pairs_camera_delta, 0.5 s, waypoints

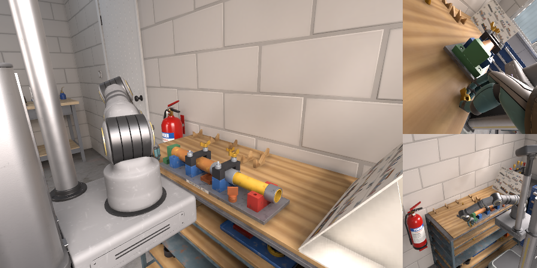R -215 119 990, 3 96 28, 71 18 -68, 14, tips 13 25 104, 18 52 105, 3 51 106. Base. Camera 411, -4 -96 -28

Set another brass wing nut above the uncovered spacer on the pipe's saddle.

position x=+0 y=-14 z=-5 rotation rx=-0.5 ry=+0.2 rz=-0.4 grip=-14 thumb thumb_x=+1 thumb_y=+12 thumb_z=-3 index index_x=+0 index_y=-7 index_z=-2 middle middle_x=+0 middle_y=-3 middle_z=-1 | base forward=+0 left=+0 turn_left=+0.0
